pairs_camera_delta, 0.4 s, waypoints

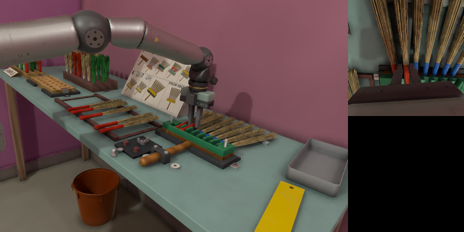R 71 25 903, -8 94 34, 79 27 -56, 18. Camera 373, 8 -94 -34

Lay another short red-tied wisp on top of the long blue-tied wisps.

position x=-29 y=-46 z=-4 rotation rx=+0.0 ry=+0.5 rz=+0.1 grip=+7
